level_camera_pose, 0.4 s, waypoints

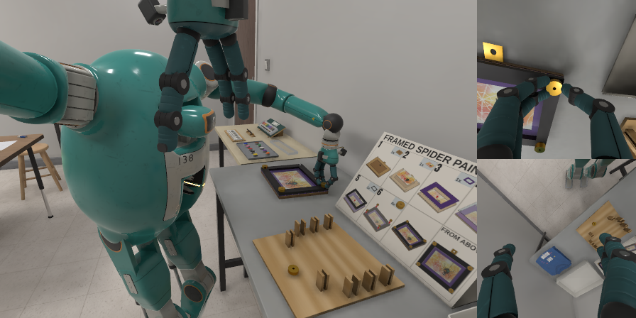R -35 69 302, 0 100 0, 42 0 91, 126, tips 0 -75 146, 12 74 147, -12 74 147. L 330 461 908, 0 100 -1, 35 -1 -94, 16, tips 0 16 145, 12 -18 146, -12 -17 146. Base. Camera 1264, 0 37 93, 100 1 0
R491517325500600500542500591126t500500500i500500500m500500500 L583615477500600499535499406016t500500500i500500500m500500500 B500500500

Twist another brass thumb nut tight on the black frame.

L582615477501600499495499400001t500483493i500515495m500515495
